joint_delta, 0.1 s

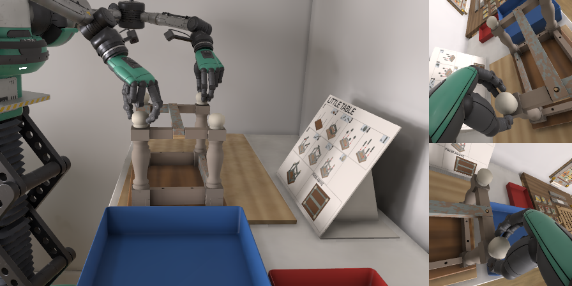R joints 117 40 -119 119 62 -71 100, 472 -104 252, 0 1 -100, 98 -22 -1, 40, tips 15 19 124, 24 72 125, 6 75 125, -10 43 56, -22 42 51. L joints 100 62 -102 94 112 -52 -33, 527 228 253, 0 0 -100, -55 83 0, 41, tips 14 -19 124, 24 -76 125, 6 -74 125, -10 -43 55, -22 -42 51. Torso joints 325. Base. Camera 855 -970 459, -22 94 -27, 97 24 4

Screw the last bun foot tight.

R511576481521492650278501t500500500i500500500m500501500r500499500l501499501 L548530447595299560860501t500501500i499500500m500498500r500502504l500501503 B500500500
